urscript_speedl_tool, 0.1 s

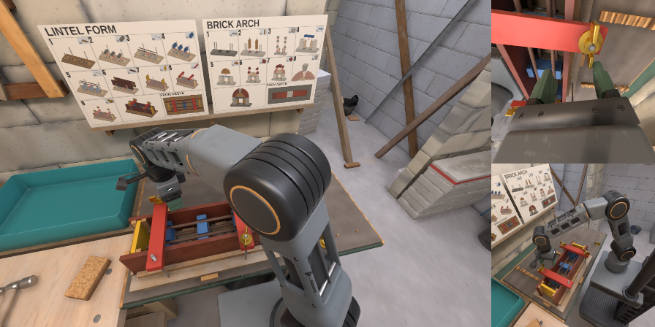R -214 477 354, -1 100 0, -49 0 87, 61. Base. Head -12 44. Camera 677, 0 69 72, 100 0 0

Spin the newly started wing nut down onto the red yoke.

speedl(in_tool([0.115, -0.095, 0.004, 0.00, 0.00, 0.00]), a=5)
rq_move(89)
set_base([0.000, 0.000, 0.00])
set_head([0.00, 0.00])
